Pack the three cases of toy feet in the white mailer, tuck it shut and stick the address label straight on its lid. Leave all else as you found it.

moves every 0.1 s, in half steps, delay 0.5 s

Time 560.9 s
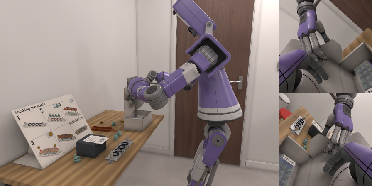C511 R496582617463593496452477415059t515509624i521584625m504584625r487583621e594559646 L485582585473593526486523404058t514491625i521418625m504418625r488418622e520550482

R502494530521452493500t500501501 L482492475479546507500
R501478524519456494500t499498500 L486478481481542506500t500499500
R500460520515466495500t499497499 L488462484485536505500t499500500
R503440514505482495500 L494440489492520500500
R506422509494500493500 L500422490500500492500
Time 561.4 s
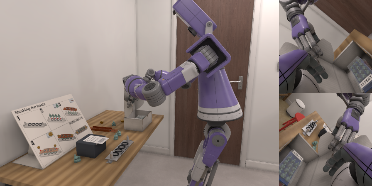C511 R498582622466594498469487406056t516513624i521584625m504584625r487584622e589555649 L483582580474594522467513406059t515491624i521417625m504417625r488416621e517545482

R511416506481524488500 L508414488510476479500e494472473
R517418504466542485500 L511418483518458468500
R521422504460550484500 L513422483521450463500
R523426503457552482500 L515426485520448459500
R521436502456550477500 L516436486519450455500
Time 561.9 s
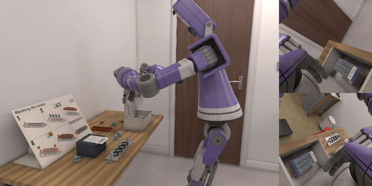C511 R498574629471596501502501400058t515511624i521584625m504584625r487584622e578545651 L479574575477596517437498423057t515489624i521417625m504417625r488416621e510536489

R519446502455546471500 L514446487518454449500
R517460503454540467500 L512460487517460445500
R515470501452534465500 L510470488516466441500
R513480501449530464500 L510480490516470439500e517510472
R513486501447528460500 L510486492515472437500e518512472
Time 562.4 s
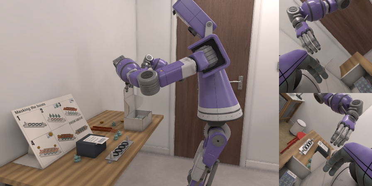C511 R503552629481596481466475409058t515511624i521584625m504584625r487584622e583542655 L483552571496596526471524407058t515489624i521417625m504417625r488416621e512532478

R515488501447526460500 L510490492517474435500e523518475
R516490499449526460500 L510490492517474435500e527518472
R516490499448526458500e546514503 L512490489517474435500
R516492499447526460500 L514492491515474435500
R518492498447526460500 L516492490515474435500
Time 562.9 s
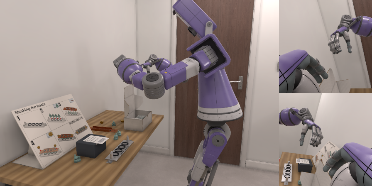C511 R508541628497583444427460445058t515511624i521584625m504584625r487584622e590544657 L488541569531583546524540412058t515489624i521417625m504417625r488416621e517534468

R520492496447526460500 L516492490517474435500
R520492496446526458500 L519492492517474435500
R518492496451524461500 L519492492516476439500
R512494498470514476500 L511496496509486463500
L504500499503496487500
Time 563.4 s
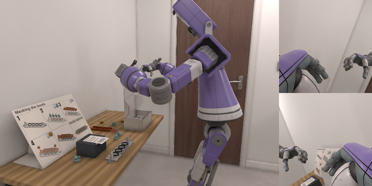C511 R513536627503541409403478487058t515511624i521584625m504584625r487584622e603549657 L493536567558541570569521430058t515489624i521417625m504417625r488416621e526539458

R498502498498500498500
L498500500
R500500500
hold
R502498500
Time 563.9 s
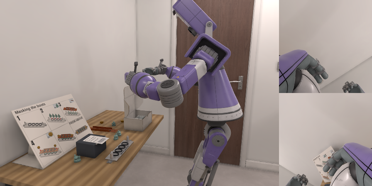C511 R517533626492505400401507509058t515511624i521584625m504584625r487584622e615551656 L496533566554505584584493446058t515489624i521417625m504417625r488416621e532540451

L500500500
hold
hold
Lt504499501i500496500m500499500
Lt525485500i503484499m500487502r499495501
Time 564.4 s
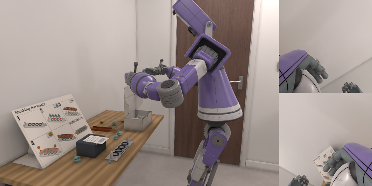C511 R517533626492504400401508509058t515511624i521584625m504584625r487584622e615551656 L496533566554504584584492446058t515489624i521417625m504417625r488416621e532540451

Lt548461489i508456486m500467501r497482500
Lt547438471i511451477m501446488r494460492
Lt526441465i509462474m502449477r492449478
Lt505462474i505481481m502464474r493463479
Lt498482487i502491489
Lt497493496i501496495m500493491r498491489
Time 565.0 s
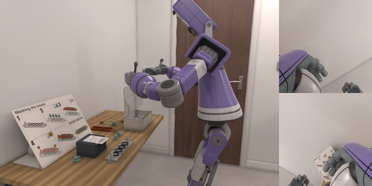C511 R517532626492504400401508509058t515511624i521584625m504584625r487584622e615551656 L496533566554504584584493446060t532481625i523404625m504408627r487413622e532540451

Lt498497498
Rt503501501i501504500
Rt522510501i503516499m500512502r500504500
Rt546537490i508544486m500533500r498521499
Rt548561472i510548477m501554488r494544489 Lm500500501
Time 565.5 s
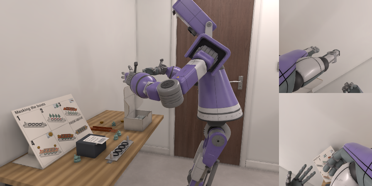C511 R517532625492504400401508509058t515511624i521584625m504584625r487584622e615551656 L496533566554504584584493446049t570414587i534354593m506344599r478356599e532540451

Rt528562464i509537473m502552477r492548480
Rt507540473i506520481m502532479r492537475
Rt498519485i503510489m501514487r496517485
Rt497507496m500508490r498508491
Rt498503499r499504496 Lm500500499
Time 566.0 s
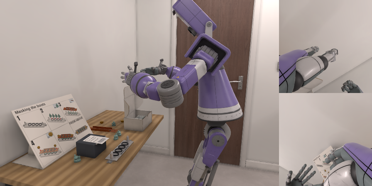C511 R517532625492504400401508508065t553533621i527617618m504609627r486600622e615551656 L496533566554504584584493446049t569412586i534354593m506343597r477354596e532540451

R497502497500502502500 L501502504
R476512474497502507500m500501499 L497510533505500503500
R453522451494500511500 L493520565511500506500
R440526439493500516500 L490526580516500507500e481558576
R442526439493502516500 L492528579516500509500m500500501
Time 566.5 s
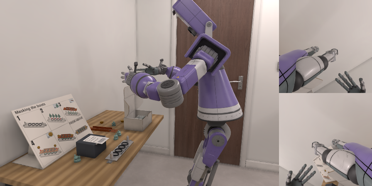C511 R517532626492504400401508509049t570586587i534646593m506655600r477646595e615551656 L496533566554504584584493446049t569412586i534354593m506343598r477354596e532540451

R452528447495502513500 L494528569512500508500
R464530455496500511500 L498530556509500506500
R484530473 L502530530
R503532485498502502500 L510534508502498500500
R520526490e527508494 L521524493m500500499
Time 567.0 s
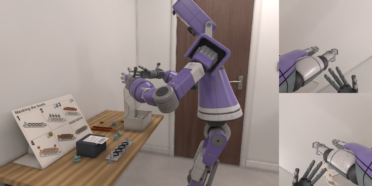C511 R507537615491499400400499509049t569587587i534646593m506657598r477647595e608558650 L495537579555499584584501445049t569412586i534354593m506343597r477354596e529548462

R532516487500500500500e537504500 L534516487
R540512487r500502497 L540512485r500499499
R542514487 L542514485
R544518485r497503496 L542520485r497499498
R544526485 L541526483r496498497
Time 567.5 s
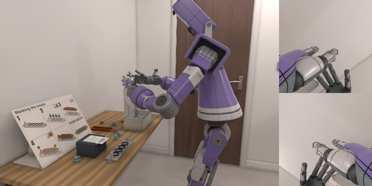C511 R502545606490495401401492510049t569587587i534646593m506657598r477647595e602566641 L496545589555496584584507446049t569412586i534354593m506343598r477354596e531560475

R540534487r495502496 L542536485
R537546490r494501497 L540548485r491498496
R529554492r493501497 L530556489r490498495e543522491
R523556493r493501498 L523556491r492499496e541522500
R516556497r493500499 L517556492e539524508
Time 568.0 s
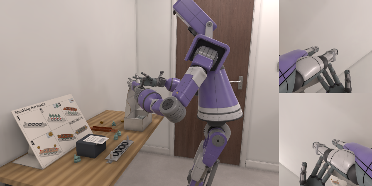C511 R513548602491496401401491510049t569587587i534646593m506657598r482648594e613568640 L507548585554496584584509446049t569412586i534354593m506343597r483354596e538562469

R510554498 L511554496e535524513
R506544499 L506544499e525518513
R505526503r498500500 L501526496r498498495
R510496520r499499501 L495496477r499498494
R517470541501498494500r499500500 L487470456497504497500r499497494
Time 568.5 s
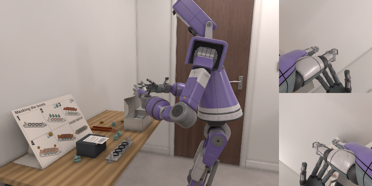C511 R522561599490496401401492510049t569587587i534646593m506657598r476649592e623571634 L516561582554496584584508446049t569412586i534354593m506343597r476353595e549568466

R520458555503490485500 L478460445488510490500r499496492
R516458564505484474500r500501499 L471458443478516484500r500497494
R509462570509478463500 L465460440471522478500m500500501r500499497
R507466570509474457500 L461466441467526472500r500499499
R505468571509476455500r500501500 L457470444465524471500r500500502
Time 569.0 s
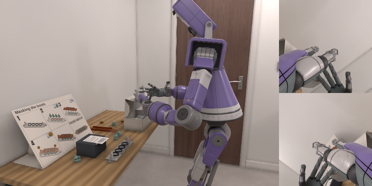C511 R525566602491496401401492510049t569587587i534646593m506657598r475647594e625573631 L516566578555496584584507446049t569412586i534354593m506343597r475353593e555571467

R499474564509480455500r501500500 L459474451465518471500r501502505
R493484553509490457500 L460484466466510473500r502503505
R484494540510500459500r501500500 L461494480466502473500m500500499r502502505
R475506528510508459500 L462504496466492475500r501501503e469464507
R467514517510516461500r500502497 L465514509468482476500e475470507
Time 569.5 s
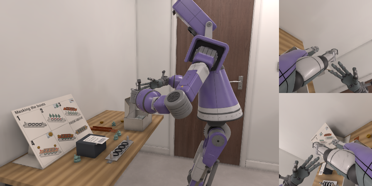C511 R529556619509502400403522492049t569587587i534646593m506657598r475648593e622557650 L508556562569502572571478433049t569412586i534354593m506343598r475349586e541552453

R459524507511524463500 L466524522469474478500
R453530498512532463500 L466530532465468479500
R452532494512534463500 L467532536465466481500
R452530496512534463500 L467530536467464480500m500500501
R450532494514534462500 L465532538465464479500
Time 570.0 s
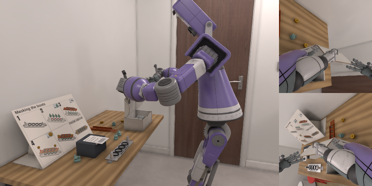C511 R523555631511506401422562495049t569587587i534646593m506657598r477646596e610543661 L497555556570506571558438448049t569412586i534354593m506343597r477352593e528537452

R447530493514534462500 L468530540465464479500
R449528490513532465500 L470528541467466480500
R454526485510528469500 L476526542472470483500
R466516473506518480500 L491516545483480489500
R475506460504510491500 L506506548491490494500
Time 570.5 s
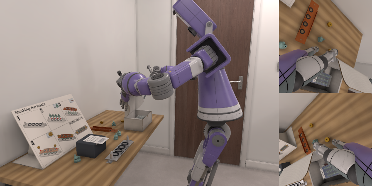C511 R511563631488517402448583521049t569587587i534646593m506657598r477645597e606541662 L488563564550517585554418485049t569412586i534354593m506343597r477352594e523533457

R487502470 L508502529
L504500509
hold
L500500500
hold
